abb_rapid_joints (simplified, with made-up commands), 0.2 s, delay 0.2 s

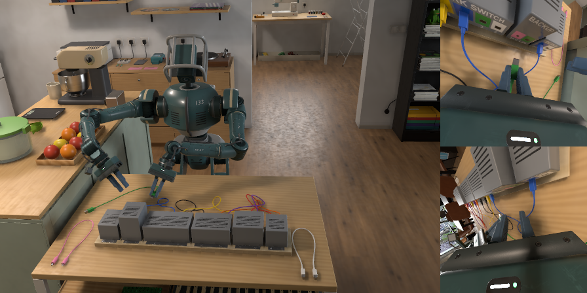R joints 97 46 -98 72 127 -61 24, 603 -202 155, 22 61 -76, -5 -77 -63, 25. L joints 71 8 -70 83 48 -72 70, 573 -85 103, 50 -36 -79, -9 -93 36, 13. Torso joints 302. Base. Camera 1986 354 1020, -89 -10 -44, -9 100 -4
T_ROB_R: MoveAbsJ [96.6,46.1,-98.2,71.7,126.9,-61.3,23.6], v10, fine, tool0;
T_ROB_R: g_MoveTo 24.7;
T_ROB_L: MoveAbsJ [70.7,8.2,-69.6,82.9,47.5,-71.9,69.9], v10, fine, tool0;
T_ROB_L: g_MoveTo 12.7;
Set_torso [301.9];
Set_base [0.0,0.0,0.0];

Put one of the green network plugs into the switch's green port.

T_ROB_R: MoveAbsJ [102.9,37.1,-110.0,71.0,100.1,-47.9,27.6], v300, fine, tool0;
T_ROB_L: MoveAbsJ [74.6,5.6,-77.6,70.8,43.6,-77.9,63.0], v300, fine, tool0;
T_ROB_L: g_MoveTo 0.3;
Set_torso [303.2];
Set_base [0.0,0.2,0.0];
